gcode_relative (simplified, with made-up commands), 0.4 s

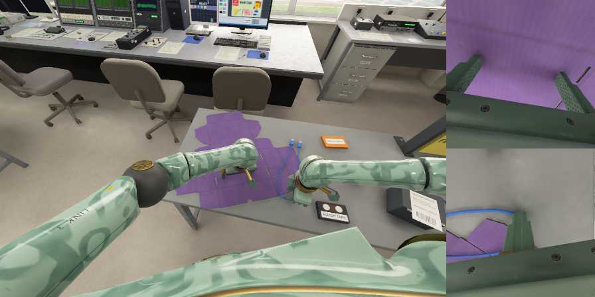R 288 -324 16, -1 -1 -100, -87 50 1, 0. L 433 -138 16, 18 0 -98, 2 100 0, 109. Base. Head -11 53. Camera 124 -14 626, 59 -12 -80, -20 -98 0

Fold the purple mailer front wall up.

T1 G91 G1 X1.0 Y0.2 Z-0.8
T2 G91 G1 X-3.7 Y17.9 Z-0.6 A0.0 B0.0 C0.0 S110.0
M100 (base) -0.1 0.0 -0.1
